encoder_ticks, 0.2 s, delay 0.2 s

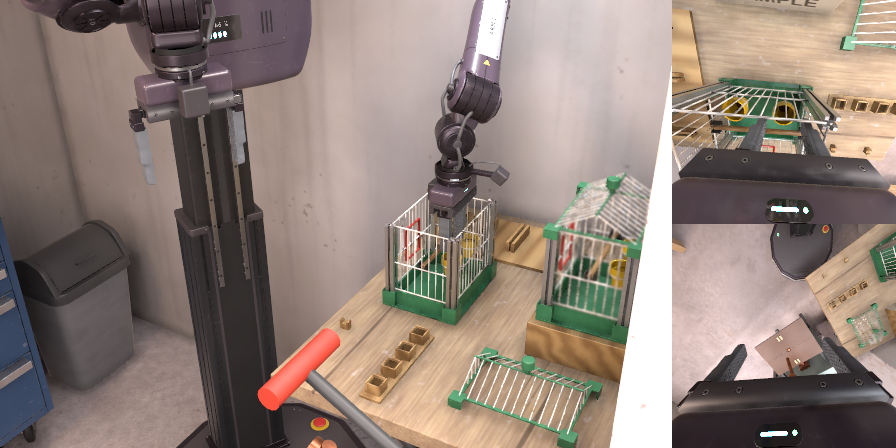R joints 132 45 -117 122 -78 27 162, 406 -181 478, 0 0 -100, 0 100 0, 110. L joints 63 79 -111 118 -48 -25 -30, 275 331 153, 0 0 -100, 50 -87 0, 49. Torso joints 933. Base. Camera 1309 -436 863, -79 40 -47, 47 88 -4
3553,2561,712,3433,1156,2350,3895,110,2767,2947,784,3388,1507,1761,1704,49,933,0,0,2048

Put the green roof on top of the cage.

3551,2558,710,3427,1157,2350,3891,110,2850,2935,876,3419,1325,1825,1801,43,933,0,0,2048
